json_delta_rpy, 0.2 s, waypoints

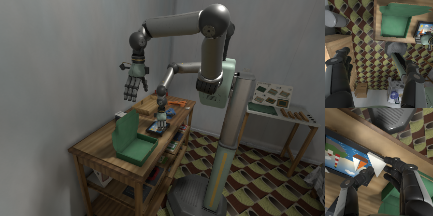R 391 74 105, 0 -5 -100, -54 84 -4, 22, tips 0 -21 145, 23 20 147, 0 18 146, -23 18 146. L 366 448 522, 0 0 -100, 0 -100 0, 126, tips 0 76 145, 23 -74 147, 0 -74 147, -23 -74 147. Base. Camera -23 1080 798, 34 -84 -43, -91 -40 6

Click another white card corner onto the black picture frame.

{"right": {"position": {"x": 0.8, "y": 7.5, "z": -22.7}, "rotation": {"roll": 0.3, "pitch": -0.3, "yaw": 0.0}, "grip": 0.15, "thumb": {"thumb_x": 0.0, "thumb_y": 2.0, "thumb_z": -1.1}, "index": {"index_x": 0.0, "index_y": -2.5, "index_z": -0.9}, "middle": {"middle_x": 0.0, "middle_y": -0.5, "middle_z": -0.2}, "ring": {"ring_x": 0.0, "ring_y": 0.1, "ring_z": -0.1}}, "left": {"position": {"x": 0.2, "y": -0.5, "z": 0.0}}, "base": {"forward": -0.1, "left": 0.0, "turn_left": 0.0}}
